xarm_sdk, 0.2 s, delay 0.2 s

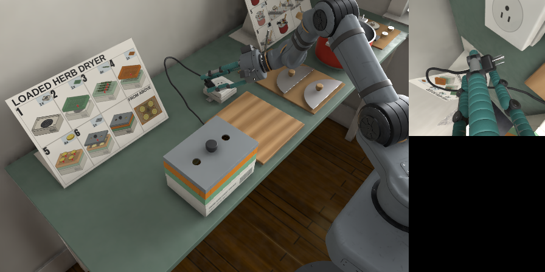R 758 -94 106, 72 51 -47, -19 -50 -84, 45. Base. Camera 104 610 888, 46 -48 -74, -72 -69 0
arm.set_servo_cartesian([758.4, -94.0, 105.9, -119.2, -15.2, -46.2])
arm.set_gripper_position(298)
base.move(0.0, 0.0, 0.0)

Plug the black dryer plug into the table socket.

arm.set_servo_cartesian([765.8, -97.3, 89.1, -109.0, -16.6, -47.6])
arm.set_gripper_position(202)
base.move(-0.1, 0.0, 0.0)
